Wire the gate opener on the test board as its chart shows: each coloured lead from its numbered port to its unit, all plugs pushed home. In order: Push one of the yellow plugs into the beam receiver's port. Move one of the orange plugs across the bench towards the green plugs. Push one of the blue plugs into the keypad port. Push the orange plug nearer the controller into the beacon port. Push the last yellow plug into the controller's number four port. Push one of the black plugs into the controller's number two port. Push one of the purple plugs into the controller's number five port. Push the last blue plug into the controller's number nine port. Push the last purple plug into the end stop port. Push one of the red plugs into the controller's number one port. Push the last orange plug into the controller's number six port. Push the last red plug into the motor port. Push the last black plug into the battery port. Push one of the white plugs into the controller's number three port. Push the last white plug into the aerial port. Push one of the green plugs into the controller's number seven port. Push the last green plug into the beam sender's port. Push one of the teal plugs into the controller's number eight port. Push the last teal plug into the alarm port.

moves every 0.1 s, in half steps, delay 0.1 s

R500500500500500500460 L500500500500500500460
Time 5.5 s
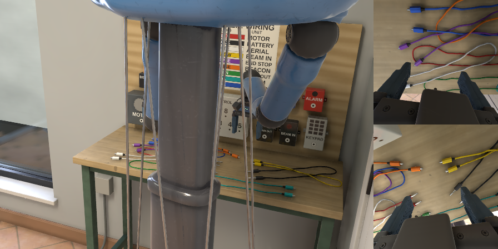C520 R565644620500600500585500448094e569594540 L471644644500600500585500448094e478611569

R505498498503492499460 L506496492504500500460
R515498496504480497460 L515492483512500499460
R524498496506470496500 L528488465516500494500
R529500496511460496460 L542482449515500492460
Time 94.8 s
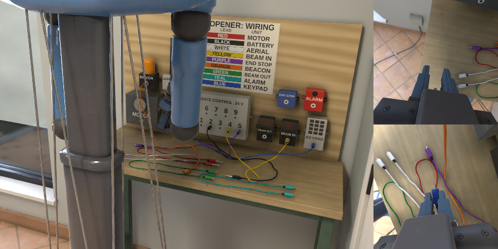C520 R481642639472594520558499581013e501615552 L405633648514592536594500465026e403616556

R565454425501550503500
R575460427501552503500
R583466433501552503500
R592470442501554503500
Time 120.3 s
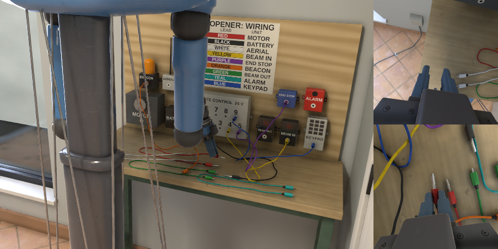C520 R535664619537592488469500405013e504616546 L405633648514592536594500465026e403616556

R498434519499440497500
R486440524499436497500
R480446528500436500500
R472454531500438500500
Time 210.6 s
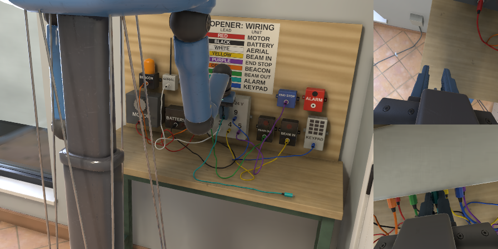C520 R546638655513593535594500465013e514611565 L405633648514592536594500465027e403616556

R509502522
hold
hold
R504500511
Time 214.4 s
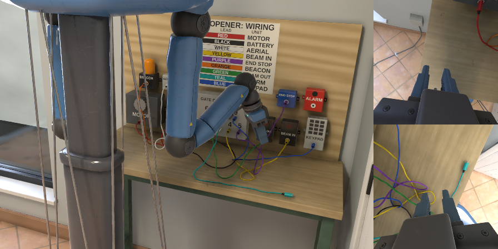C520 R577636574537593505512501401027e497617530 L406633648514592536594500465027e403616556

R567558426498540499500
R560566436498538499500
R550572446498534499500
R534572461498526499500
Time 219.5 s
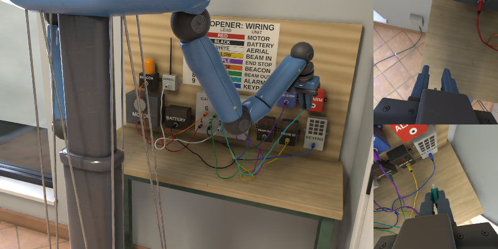C520 R618605600524591534584498446013e550601555 L406633648514592536594500465027e403616556

R547524578496470505500
R536528568499480502500
R526528557500492500500
R519526544501498498500
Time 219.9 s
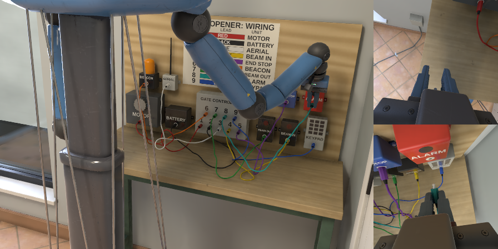C520 R627610616513593535593500464013e557592563 L406633648513592536594500465027e403616556

R513522533501500498500
R507514517
R504504506
hold
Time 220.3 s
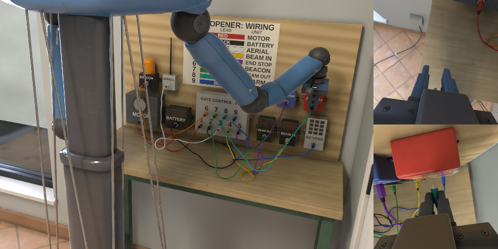C520 R630614622513593535593500464013e558591565 L406633648513592536594500465027e403616556

hold
hold
R501502503497500501500
R503502508495500502500
R504500511495500502500
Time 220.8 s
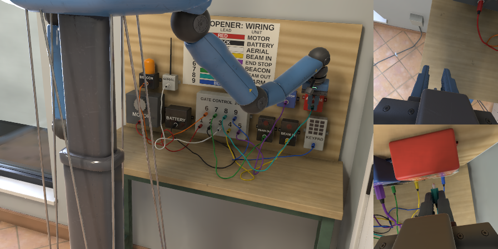C520 R630614623513593534593500464013e559590566 L406633648513592536594500465027e403616556

R505500509
R505500509
R504498511
R503500512
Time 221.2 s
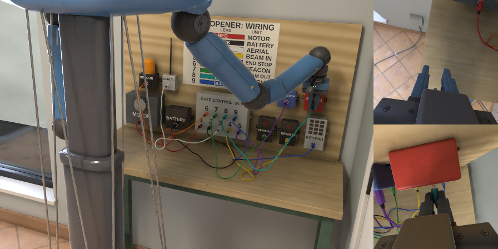C520 R631614625512594532593500464013e560588568 L406633648513592536594500465027e403616556

R505500513
R506500516
R507500519
R507502519
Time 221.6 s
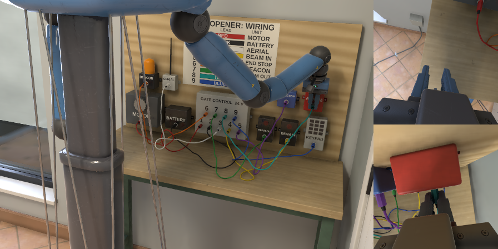C520 R631614626512594531593500464013e561586569 L406633648514592536594500465027e403616556

R508502521
hold
hold
hold
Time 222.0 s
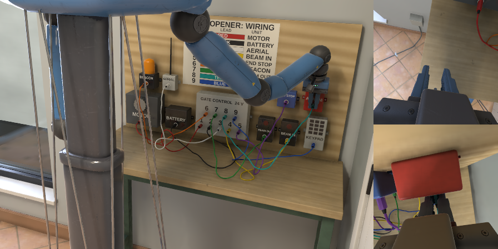C520 R632614627512594531593500464013e561585570 L406633648514592536594500465027e403616556

R503502508
R499502502
R499502497
R495500496
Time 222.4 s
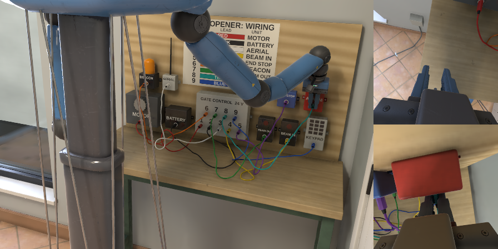C520 R632614627513594532593500464013e561587569 L406633648513592536594500465027e403616556

hold
hold
hold
R498500499
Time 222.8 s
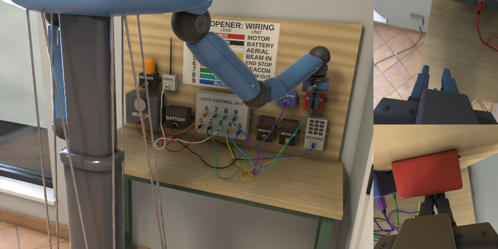C520 R632614627513594532593500464013e560587569 L406633648513592536594500465027e403616556

R497500501499498502511
hold
R497500501500500500500
hold
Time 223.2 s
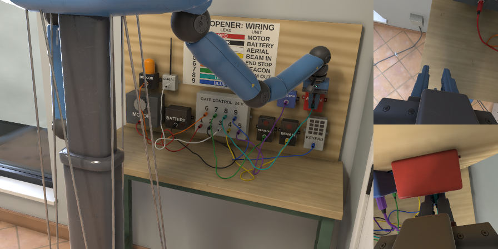C520 R632614627513594532593500464023e560587569 L406633648513592536594500465027e403616556

hold
hold
R499496497
R494482486
R485466471500500500503
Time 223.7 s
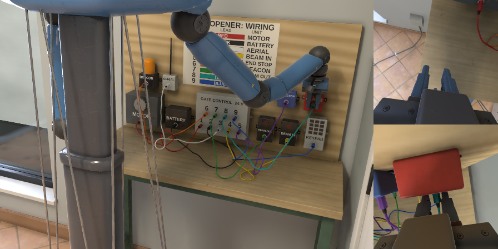C520 R631614627513594532593500464024e560587568 L406633648513592536594500465027e403616556

R468460456
R451462445503500499500
R437468437508502493500
R426480433512504488500
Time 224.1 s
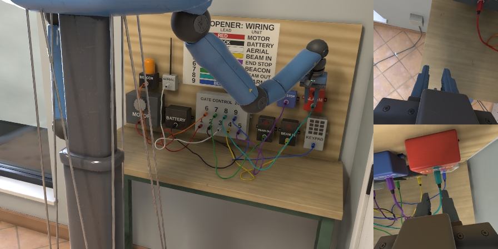C520 R623605617514593534593499464027e554595562 L406633648513592536594500465027e403616556

R416492435513504486500
R411500440513502486500
R407510444511502490500
R404516450510502494500
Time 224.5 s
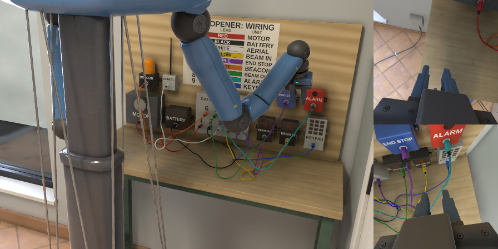C520 R605604603525587543592493461027e536609550 L406633648513592536594500465027e403616556

R406518455505500498500
R411522459
R420522468
R432520476501498503500
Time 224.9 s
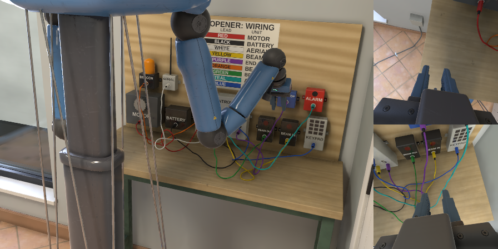C520 R585608593527585545591492460027e517616541 L406633648513592536594500465027e403616556

R444518482
R460514487502500501500
R477508491
R493502497500500500500
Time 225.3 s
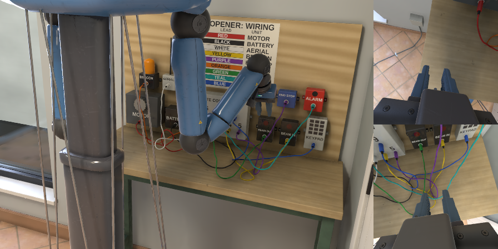C520 R574611590526584547592493460027e507617535 L406633648513592536594500465027e403616556

hold
hold
hold
hold
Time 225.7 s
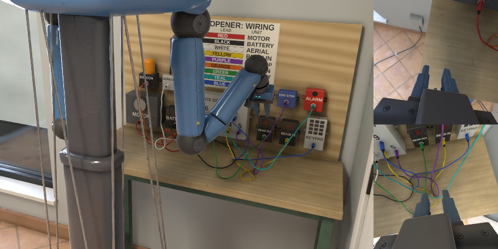C520 R573611590526585546592493461027e507617535 L406633648513592536594500465027e403616556

hold
hold
hold
hold
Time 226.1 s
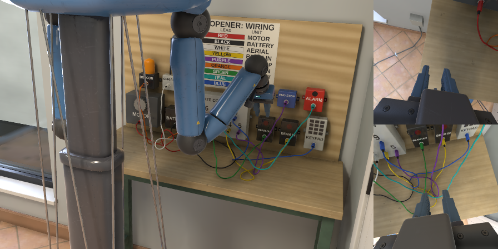C520 R573611590526585546592493461027e507617535 L406633648513592536594500465027e403616556

hold
hold
hold
hold
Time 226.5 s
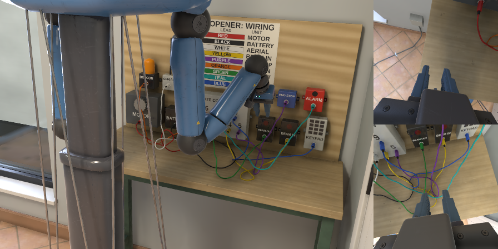C520 R573611590526585546592493461027e507617535 L406633648513592536594500465027e403616556

done
